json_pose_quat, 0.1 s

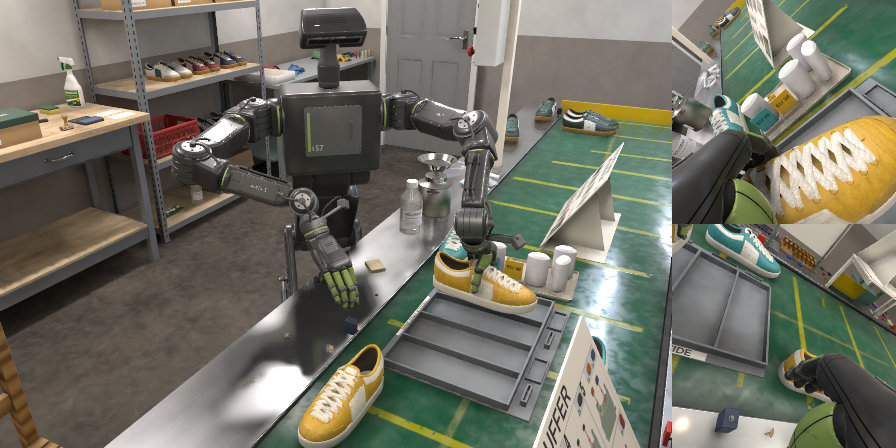R 521 -51 139, 0 2 -100, 88 47 1, 96, tips 16 -13 123, 21 106 124, 4 106 125, -12 107 122, -28 104 102. L 516 305 129, -2 -3 -100, 77 -64 0, 74, tips 15 0 124, 21 -89 125, 4 -88 126, -12 -89 122, -27 -89 109. Base. Camera 1613 -209 837, -89 13 -43, 15 99 -1
{"right": {"position": [0.521, -0.051, 0.139], "rotation": [0.004, -0.513, -0.858, -0.009], "gripper": 0.096, "thumb": [0.016, -0.013, 0.123], "index": [0.021, 0.106, 0.124], "middle": [0.004, 0.106, 0.125], "ring": [-0.012, 0.107, 0.122], "little": [-0.028, 0.104, 0.102]}, "left": {"position": [0.516, 0.305, 0.129], "rotation": [0.008, 0.906, 0.422, -0.017], "gripper": 0.074, "thumb": [0.015, 0.000, 0.124], "index": [0.021, -0.089, 0.125], "middle": [0.004, -0.088, 0.126], "ring": [-0.012, -0.089, 0.122], "little": [-0.027, -0.089, 0.109]}, "base": [0.000, 0.000, 0.000]}

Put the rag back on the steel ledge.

{"right": {"rotation": [0.005, -0.513, -0.858, -0.008], "thumb": [0.015, -0.013, 0.123], "little": [-0.029, 0.104, 0.103]}, "left": {"position": [0.518, 0.306, 0.086], "rotation": [0.007, 0.907, 0.421, -0.015], "gripper": 0.059, "thumb": [0.016, -0.047, 0.117], "index": [0.020, -0.063, 0.123], "middle": [0.004, -0.076, 0.124], "ring": [-0.012, -0.083, 0.122], "little": [-0.026, -0.087, 0.110]}}
